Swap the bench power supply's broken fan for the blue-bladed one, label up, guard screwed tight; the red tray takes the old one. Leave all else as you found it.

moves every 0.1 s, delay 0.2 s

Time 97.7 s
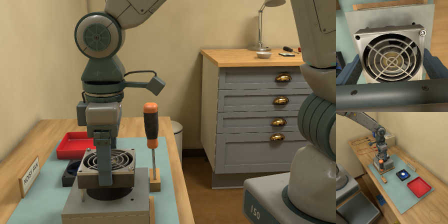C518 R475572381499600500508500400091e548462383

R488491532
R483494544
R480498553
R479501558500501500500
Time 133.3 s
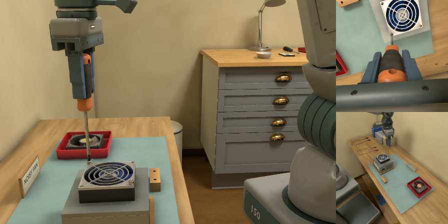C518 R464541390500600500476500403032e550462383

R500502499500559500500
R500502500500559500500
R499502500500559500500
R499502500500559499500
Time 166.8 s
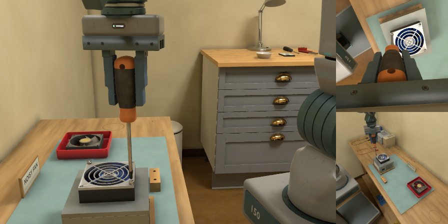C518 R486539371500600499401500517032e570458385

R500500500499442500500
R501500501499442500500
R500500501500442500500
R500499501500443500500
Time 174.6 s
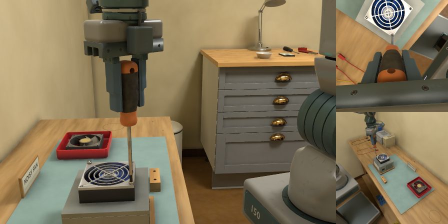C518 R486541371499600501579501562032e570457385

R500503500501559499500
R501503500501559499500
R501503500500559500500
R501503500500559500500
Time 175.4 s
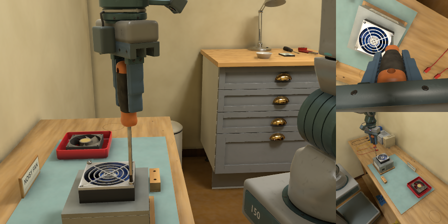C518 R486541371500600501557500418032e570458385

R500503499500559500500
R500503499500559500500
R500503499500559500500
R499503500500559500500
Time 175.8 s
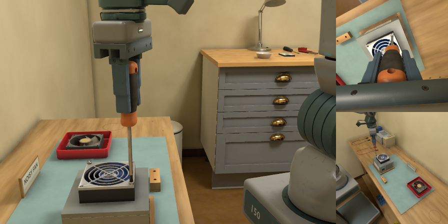C518 R486541371501600500474500403032e569458385

R499503500500559500500
R499503500500559500500
R499503500500559500500
R499503500500559500500
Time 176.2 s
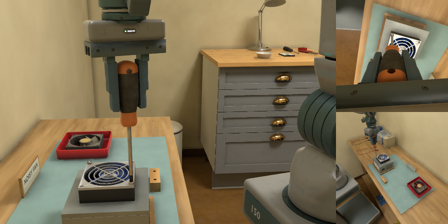C518 R486541371501600499405500467032e569458385

R499502500500555500500
R499499500500534500500
R500496500500509500500
R500495500500479500500
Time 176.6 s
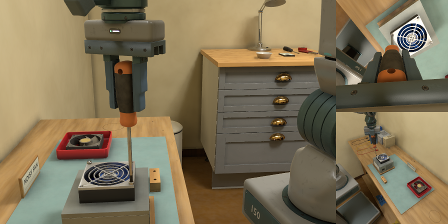C518 R486541371500600499413500549032e570458385

R501497500500455500500
R501499500499444500500
R501500500499442500500
R501500500500443500500
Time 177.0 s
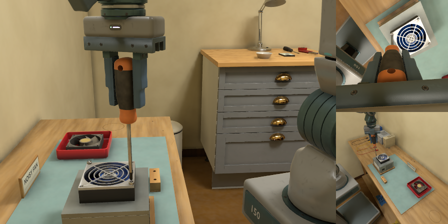C518 R486540371500600499404500527032e570458385

R501500500500443500500
R500500501500442500500
R500500501500442500500
R500499501500442500500
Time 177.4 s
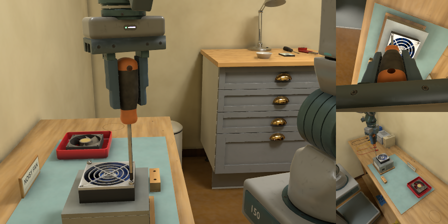C518 R486540371501600499411500454032e570458385

R501499501500442500500
R501500501500443500500
R500500501500443500500
R499500501500442500500
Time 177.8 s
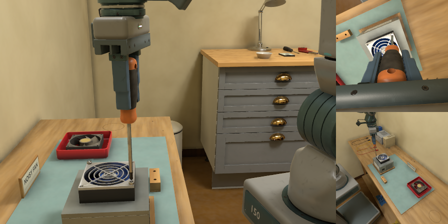C518 R486540371501600500479500402032e570458385

R499500501499442500500
R500500500500442500500
R500500500500442500500
R499499500500442500500
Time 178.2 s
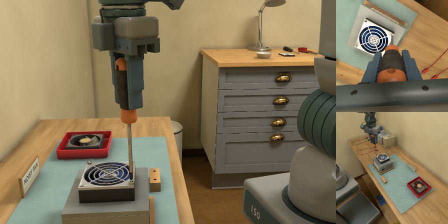C518 R486540372501600501569500428032e570458385

R499499501500443500500
R499500500500442500500
R500500499500442500500
R500500499499442500500
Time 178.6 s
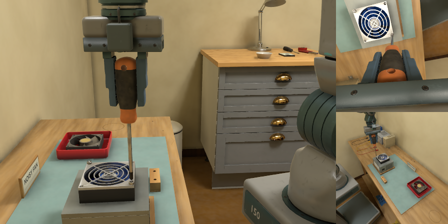C518 R486540372500600502600500506032e570458385

R499500500499446500500
R499503500500467500500
R500506500500488500500
R501505500
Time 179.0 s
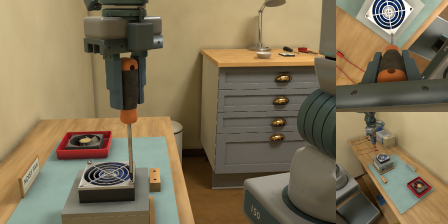C518 R486540371499600500562500579032e570457385

hold
hold
hold
R500503500500525500500
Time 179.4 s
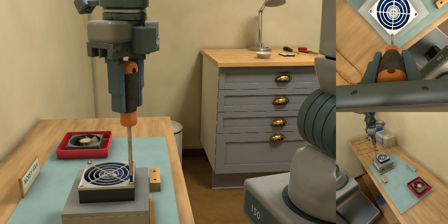C518 R486541371499600500553500585032e570457385

R500503500500549500500
R500503500500557500500
R501503500500558500500
R501503500500559500500
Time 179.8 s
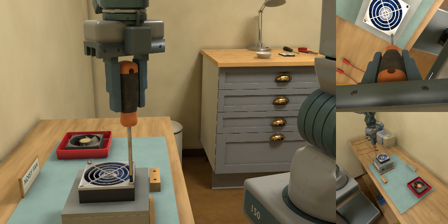C518 R486541371499600501579500562032e570457385

R501503500500559500500
R500503500500559499500
R500503500500559499500
R501503500500559499500
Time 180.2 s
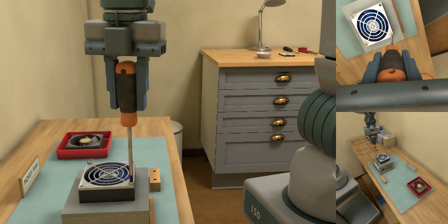C518 R486541371500600501595501470032e570458385

R501503500500559500500
R501503500500559500500
R500503499500559499500
R500503499500559499500
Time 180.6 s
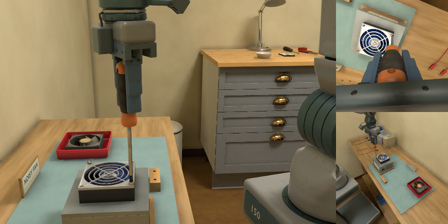C518 R486541371501600501539500408032e570458385

R500503499500559500500
R500503499500559500500
R500503500499559500500
R499503500499559500500
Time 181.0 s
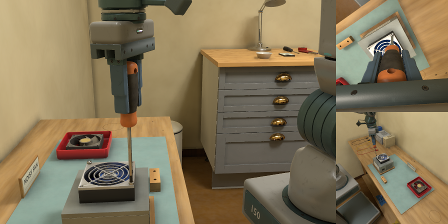C518 R486541371501600500464501407032e569458385

R499503499500559500500
R499503499500559500500
R499503500500559500500
R499503500499559500500
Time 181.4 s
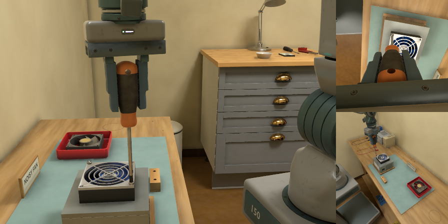C518 R486541371500600499403500477032e569458385

R499502500500555500500
R499499500500535500500
R500496500500510500500
R500495500499479501500
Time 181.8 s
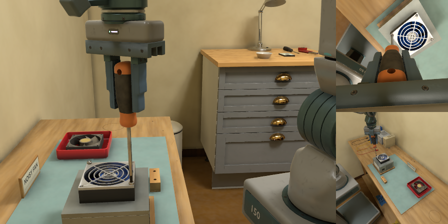C518 R486541371500600499413500549032e570458385

R501497500499454501500
R501499500500444500500
R501500500500443500500
R501500500500443500500
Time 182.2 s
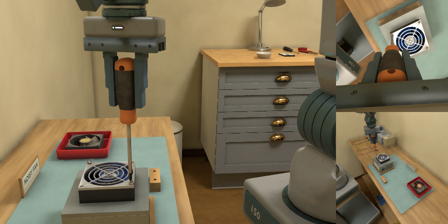C518 R486540371499600498404500527032e570458385

R501500500500442500500
R500500500500442500500
R500500501500442500500
R501499501500442500500
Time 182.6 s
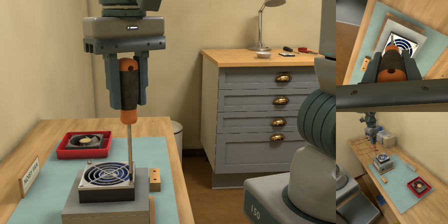C518 R486540371501600499417500444032e570458385

R501499501500443500500
R500500501500443500500
R500500501500442500500
R500500501500442500500
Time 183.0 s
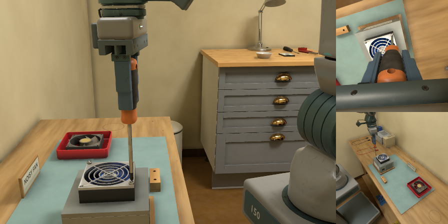C518 R486540371501600500500500400032e570458385

R500500501500442500500
R499500501500442500500
R499500500500443500500
R499499500499443500500
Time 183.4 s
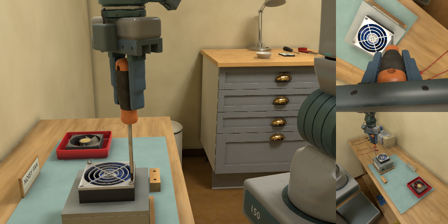C518 R486540371501600501577500436032e570458385

R499499500499442500500
R499500501500442501500
R500500500500442501500
R500500499500442500500
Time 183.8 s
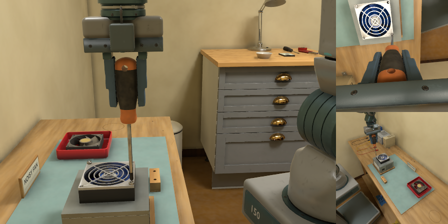C518 R486540371500600501600500506032e570458385

R499500499500446500500
R499503500500466500500
R500506500
R500505500
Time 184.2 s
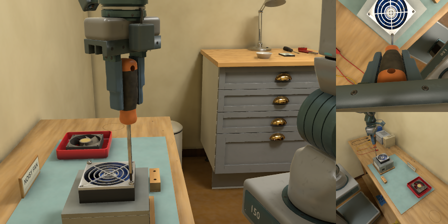C518 R485540371499600501562500579032e570457385

R500502500500500500500
hold
hold
R501503500500524500500
R501503501500548500500
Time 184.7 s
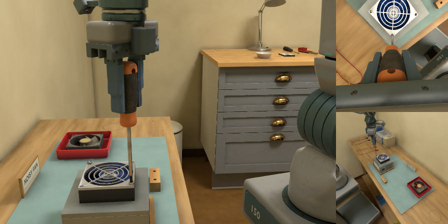C518 R485541371499600501553500585032e570458385

R501503501500558500500
R501503500500559500500
R501503500500559500500
R501503500500559499500
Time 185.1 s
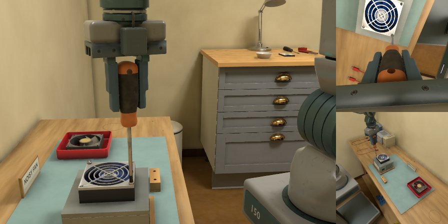C518 R486541372499600501594501534032e570457385

R500503500500559499500
R501503500500559499500
R501503500500559500500
R501503500500559500500
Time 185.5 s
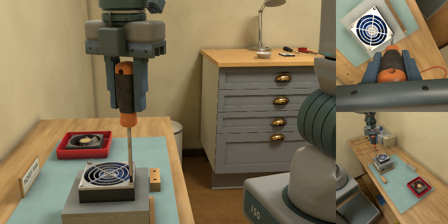C518 R486541371500600502587501450032e570458385

R501503499500559500500
R500503499500559499500
R500503499500560499500
R500503500500557500500
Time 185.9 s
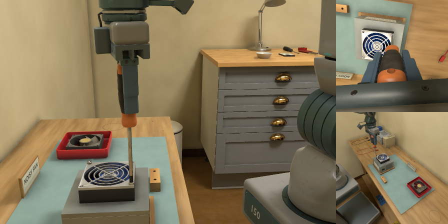C518 R486541371501600501518501402032e570458385

R500503500500544500500
R500503500499530500500
R500503500499524499500
R500503500500522499500
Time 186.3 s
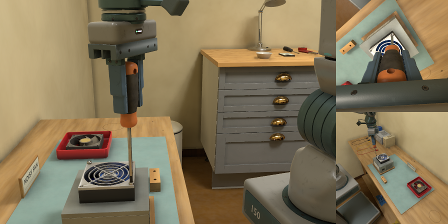C518 R486541371501600500451500413032e569458385

R500503499500522499500
R500500500500496500500
hold
hold
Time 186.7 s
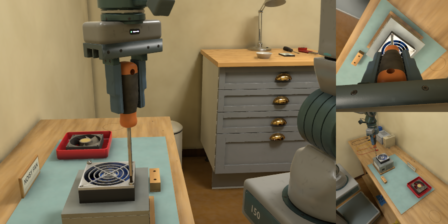C518 R486541371501600500431501428032e569458385

hold
hold
R500496500
R500492500
R500490500
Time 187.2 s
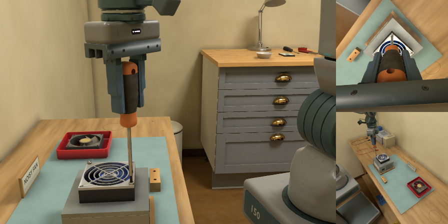C518 R486541371501600500439500421032e569458385

R500490502500497500500
R502493510500487500500
R504497520500475500500
R506499530500462500500
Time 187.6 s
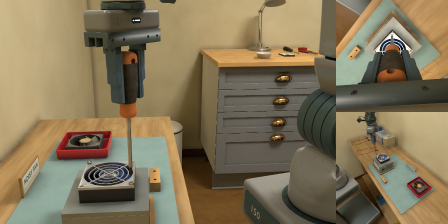C518 R486537371501600500440500420032e570458385

R507498537501454500500
R507498540501450500500
R507498540501449500500
R507499539501449500500
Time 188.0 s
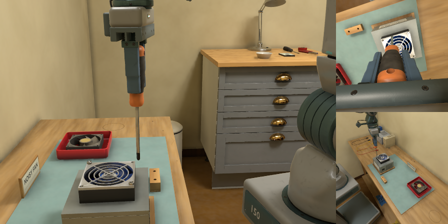C518 R489536385501600501497501400031e574457387

R507501538502449500500
R507506537502449500500
R506511534501449500500
R505519530501449500500
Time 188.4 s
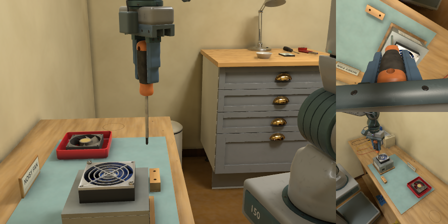C518 R491536400500600503560502420031e577457389

R504528525502450500500
R503537516502457500500
R502540508502465500500
R501535503501475500500
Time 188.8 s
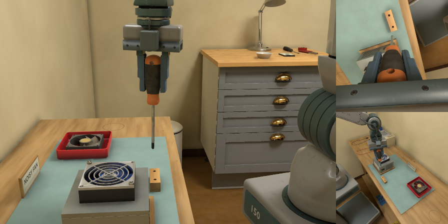C518 R493544414498600504599503484031e576457390

R500525500501484500500
R500513499500492500500
R500503499500497500500
hold
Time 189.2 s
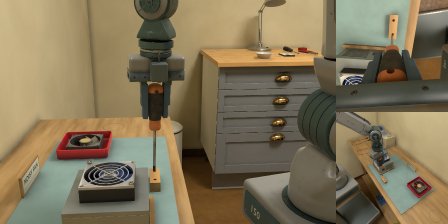C518 R494560416497600504597502523031e569458390

hold
R500500500
R500502500
R500505500
R500506500
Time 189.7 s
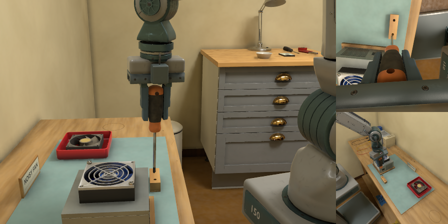C518 R494561416497600504597502526031e569458390

R501505500
R501505500
R500505500
R499505500
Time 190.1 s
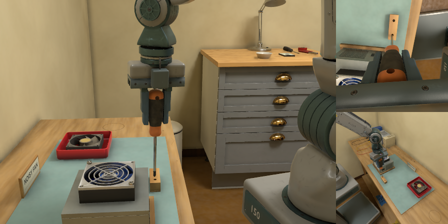C518 R494563416497600504597502526031e567458389

R500505500
R500505500
R499506501
R498506501
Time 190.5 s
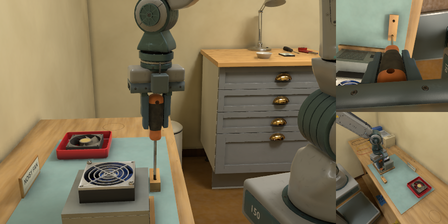C518 R494565416497600504597502526031e566458389

R498505501501500501500
R498505500
R499505500501500501500
R499506500501500500500
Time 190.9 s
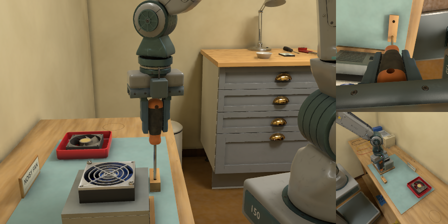C518 R494568416497600504597501526031e563458389

R499506500500500499500
R499505500
R500500500
R500500500500500501500
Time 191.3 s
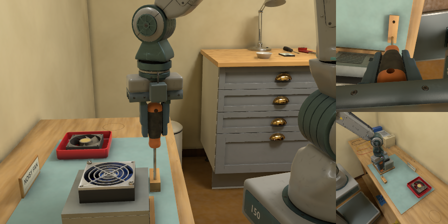C518 R493570416498600504597500526031e561459389

hold
hold
hold
hold
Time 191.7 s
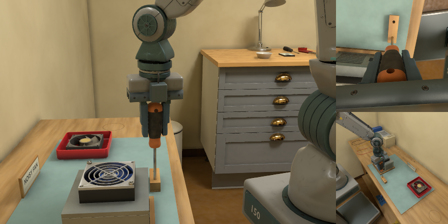C518 R493570416498600504597501526031e561459389

R500500500500500501523
hold
R499500501
hold
R500500500
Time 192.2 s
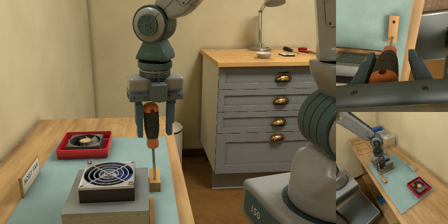C518 R493570416498600504597501526053e562459389

R500499499493500498500
R501498498483501496500
R500496497473502494500
R500493496467502493500
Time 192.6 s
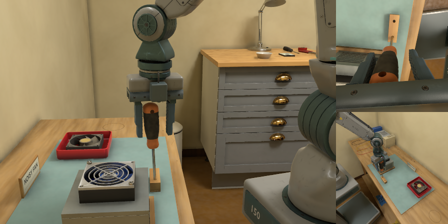C518 R493570416498600500597501526054e561459389

R499492496463502493500
R499491497462502492500
R500490498464502492500
R500490499467501492500
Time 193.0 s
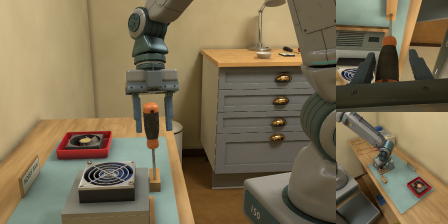C518 R494567414508589456598502522054e545463395

R501492499476501494500
R500496499485501496500
R501498498493500498500e495506510
hold
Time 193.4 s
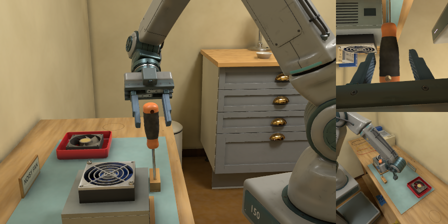C518 R493563414515558420598501519054e529473408

hold
hold
R498500499501500498500
R496500498501500496460e500501502
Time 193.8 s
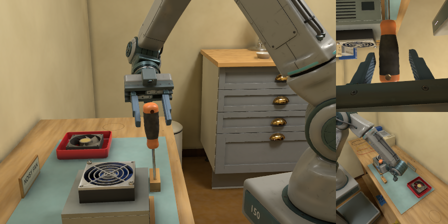C518 R494563414516553417598500519054e528475411

R497500498500500497460
R499500499500500499463
hold
R500500500
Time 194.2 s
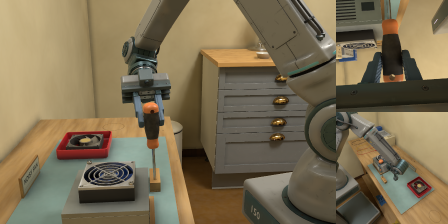C518 R493563413518553417598497519032e528475411

R502499503498500501500
R503498505496500502500e503501511
R503495504496500502500e506499511
R502491502e508497505
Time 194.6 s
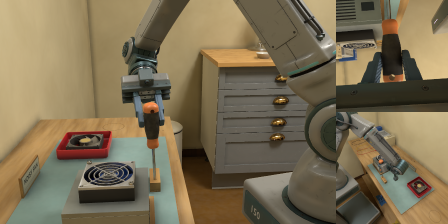C518 R493563414518552417598497519032e528476412

R501485500
R500480500
R500479500
R500481499501500500500
